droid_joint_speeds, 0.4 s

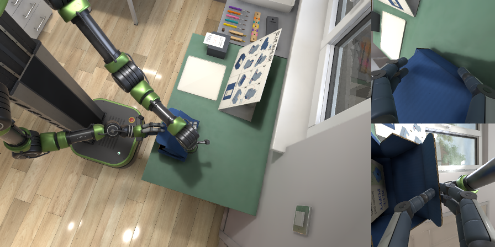R joints -34 -21 101 -59 -22 58, 495 -28 926, 90 30 32, -33 1 94, 0, tips 0 -4 144, 12 14 146, -12 9 146. L joints -28 39 50 -1 -78 131, 641 8 857, 0 57 -82, 28 -79 -55, 100, tips 0 59 146, 12 -58 146, -12 -57 146. Torso joints 644. Base. Camera 646 -285 1995, -5 28 -96, 96 29 3

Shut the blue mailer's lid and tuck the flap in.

[0.00, 0.00, 0.00, 0.00, 0.00, 0.00, 1.00, 0.000, -0.003, 0.003, 0.000, -0.003, 0.000, 0.000, -0.003, -0.001, 0.00, -0.01, 0.01, 0.00, 0.00, 0.00, 0.21, 0.000, 0.000, 0.000, 0.000, 0.000, 0.000, 0.000, 0.000, 0.000, 0.000, 0.000, 0.000, 0.000]
